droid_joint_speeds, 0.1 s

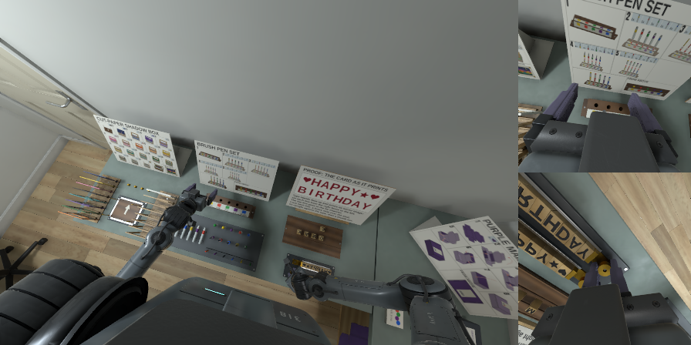R joints 28 39 -124 97 -7 -51 -117, 54 -205 29, 0 -1 -100, -85 53 -1, 22. L joints -46 22 -1 123 1 -35 21, 312 300 229, 67 0 -74, 0 -100 0, 94. Torso joints 781. Base. Camera 210 14 1006, 30 8 -95, 26 -97 0

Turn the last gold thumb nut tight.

[-0.45, 0.23, 0.62, 0.00, 0.05, -0.03, 1.01, 0.87, -0.01, 0.00, 0.00, 0.00, 0.00, 0.00, 0.00, 0.00, 0.000, 0.000, 0.000, 0.00]
